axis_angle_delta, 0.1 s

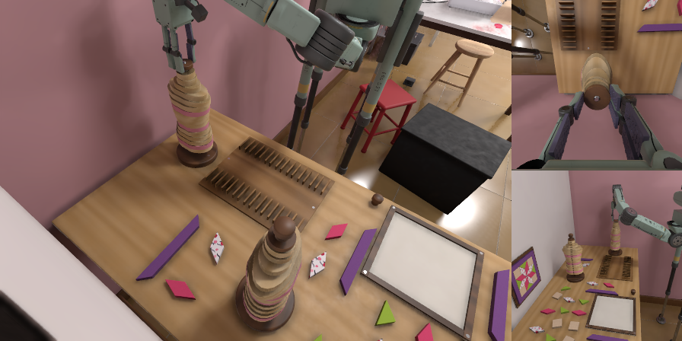R 606 -353 333, 0 0 -100, 98 -19 0, 42. Base. Camera 1150 76 695, -61 -23 -76, -42 91 6

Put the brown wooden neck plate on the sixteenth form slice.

position: 0.0 0.0 -0.8; gripper: 3.2
